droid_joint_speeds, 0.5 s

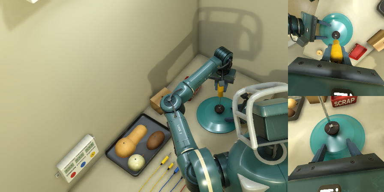R joints 16 31 -35 114 -141 57 -4, 465 -69 37, 51 56 -66, 73 -68 -1, 64. L joints 89 4 -79 69 -95 100 29, 504 -28 205, 0 0 -100, 58 81 0, 27. Torso joints 450. Base. Camera -491 410 1552, 62 -6 -78, -23 -97 -11

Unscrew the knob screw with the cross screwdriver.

[0.00, 0.00, 0.00, 0.00, 0.00, 0.00, 0.00, 0.41, 0.04, 0.00, -0.06, 0.03, 0.05, -0.04, -2.06, 1.00, 0.000, 0.000, 0.000, 0.000]
